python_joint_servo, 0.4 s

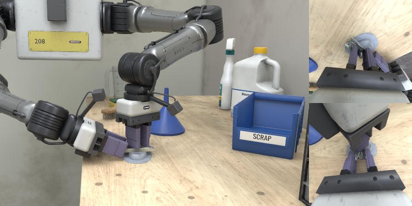R joints 55 -6 -66 48 111 -49 103, 564 219 26, -9 92 -39, 99 10 0, 26. L joints 86 43 -107 91 87 -70 87, 559 262 37, 0 0 -100, 63 -78 0, 19. Torso joints 362. Camera 1316 222 277, -98 10 -19, 10 99 2
right.servo_j([0.958, -0.109, -1.154, 0.831, 1.931, -0.852, 1.804])
right.gripper.move(0.026)
left.servo_j([1.503, 0.757, -1.867, 1.581, 1.516, -1.229, 1.520])
left.gripper.move(0.019)
torso.move(0.362)

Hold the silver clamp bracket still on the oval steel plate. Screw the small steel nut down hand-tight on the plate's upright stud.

right.gripper.move(0.022)
left.gripper.move(0.014)
